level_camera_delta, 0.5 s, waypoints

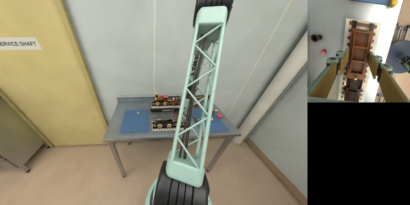R 277 680 731, -3 100 0, 7 0 -100, 55. Base. Camera 1691, 0 57 82, 100 0 0

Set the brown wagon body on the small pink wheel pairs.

R506510500499500498495 B500500500
